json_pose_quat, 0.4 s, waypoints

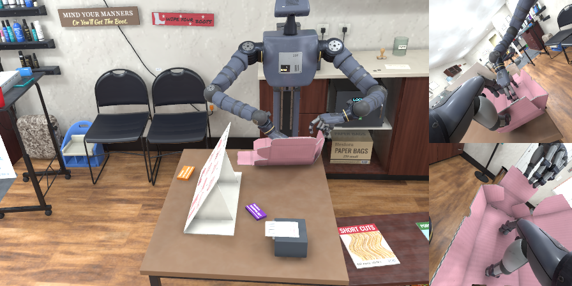R 516 -56 817, 2 2 -100, 23 97 2, 86, tips 17 -4 124, 24 97 125, 6 97 126, -10 40 66, -21 39 59. L 518 107 933, 2 -45 -89, -3 89 -45, 48, tips 15 -15 124, 23 -78 125, 6 -78 125, -10 -40 66, -21 -39 60. Base. Camera 2164 -157 1828, -86 -12 -49, -10 99 -6
{"right": {"position": [0.516, -0.056, 0.817], "rotation": [0.009, 0.114, 0.993, 0.009], "gripper": 0.086, "thumb": [0.017, -0.004, 0.124], "index": [0.024, 0.097, 0.125], "middle": [0.006, 0.097, 0.126], "ring": [-0.010, 0.040, 0.066], "little": [-0.021, 0.039, 0.059]}, "left": {"position": [0.518, 0.107, 0.933], "rotation": [0.005, -0.015, 0.972, -0.233], "gripper": 0.048, "thumb": [0.015, -0.015, 0.124], "index": [0.023, -0.078, 0.125], "middle": [0.006, -0.078, 0.125], "ring": [-0.010, -0.040, 0.066], "little": [-0.021, -0.039, 0.060]}, "base": [0.000, 0.000, 0.000]}

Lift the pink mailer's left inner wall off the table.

{"right": {"position": [0.515, -0.059, 0.803], "rotation": [0.003, 0.112, 0.994, 0.000], "thumb": [0.012, -0.001, 0.124], "middle": [0.006, 0.101, 0.126]}, "left": {"position": [0.522, 0.024, 0.937], "rotation": [0.005, -0.015, 0.976, -0.217], "gripper": 0.046, "thumb": [0.015, -0.017, 0.124], "ring": [-0.010, -0.041, 0.066], "little": [-0.020, -0.039, 0.060]}, "base": [0.000, 0.000, 0.001]}
